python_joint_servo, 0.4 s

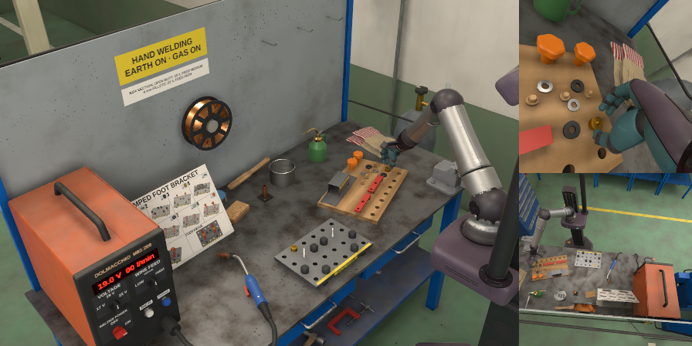R joints 26 55 -7 83 -110 -8 111, 628 -302 53, 4 -2 -100, 90 -43 4, 31, tips 15 24 124, 23 69 125, 7 70 125, -10 40 66, -21 39 60. Torso joints 746. Base. Camera -437 1335 1332, 63 -54 -57, -67 -74 -5
arm.servo_j([0.452, 0.954, -0.118, 1.452, -1.924, -0.132, 1.932])
arm.gripper.move(0.031)
arm.move_thumb(0.015, 0.024, 0.124)
arm.move_index(0.023, 0.069, 0.125)
arm.move_middle(0.007, 0.070, 0.125)
arm.move_ring(-0.010, 0.040, 0.066)
arm.move_little(-0.021, 0.039, 0.060)
torso.move(0.746)
base.move(0.000, 0.000, 0.000)

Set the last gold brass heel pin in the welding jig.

arm.servo_j([0.529, 0.992, -0.002, 1.444, -1.894, -0.060, 1.832])
arm.gripper.move(0.030)
